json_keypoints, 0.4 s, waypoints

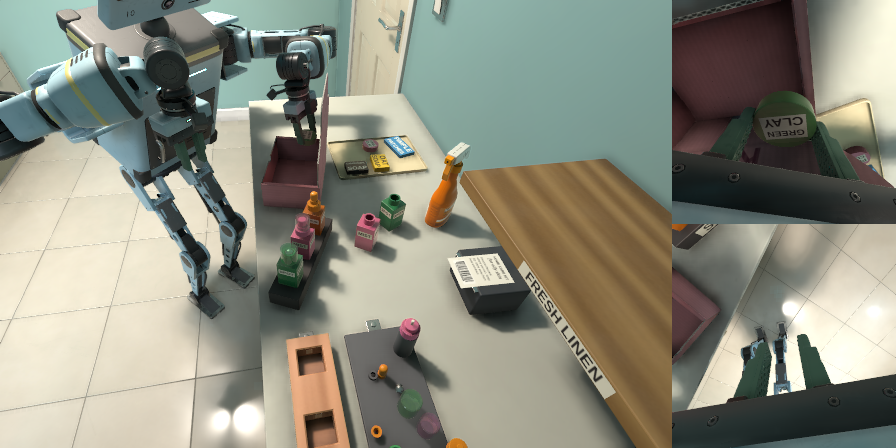R 461 -230 256, 0 0 -100, 0 -100 0, 30. L 459 174 119, 20 3 -98, -12 99 1, 62. Base. Camera 1061 -605 735, -36 59 -72, 83 56 4
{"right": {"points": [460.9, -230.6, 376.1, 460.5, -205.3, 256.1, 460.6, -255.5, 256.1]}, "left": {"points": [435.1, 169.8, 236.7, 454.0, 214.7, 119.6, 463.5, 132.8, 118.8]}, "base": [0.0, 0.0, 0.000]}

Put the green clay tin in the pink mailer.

{"right": {"points": [460.6, -230.3, 376.5, 460.3, -204.9, 256.6, 460.4, -255.1, 256.5]}, "left": {"points": [474.1, 125.3, 167.4, 476.7, 171.3, 50.5, 514.1, 106.9, 49.7]}, "base": [0.1, 0.1, 0.000]}
